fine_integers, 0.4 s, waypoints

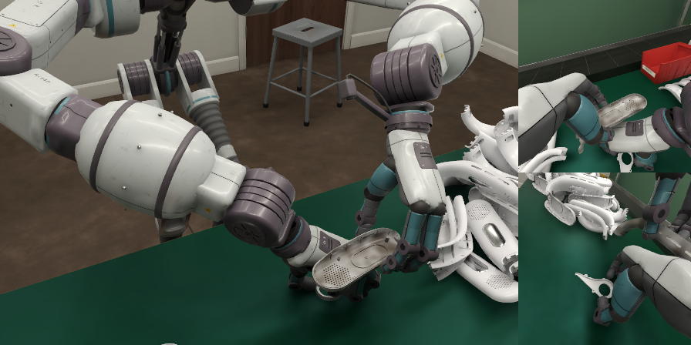R 841 -31 0, -14 8 -99, 58 82 -1, 29, tips 24 24 134, 24 93 135, 8 54 93. L 906 -4 150, 0 -37 -93, -100 0 0, 47, tips 20 -23 153, 30 -92 155, 6 -89 155. Camera 1297 -396 655, -73 37 -58, 45 90 1
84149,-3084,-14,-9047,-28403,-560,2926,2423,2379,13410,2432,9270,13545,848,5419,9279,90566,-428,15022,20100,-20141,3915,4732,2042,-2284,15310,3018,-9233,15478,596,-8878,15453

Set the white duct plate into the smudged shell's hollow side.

84087,-3202,-326,-9045,-28383,-510,2236,2418,2764,13288,2471,8741,13402,848,5319,8879,90592,-414,15002,20104,-20133,3910,3230,2185,-2658,15345,3001,-8837,15426,636,-8802,15383
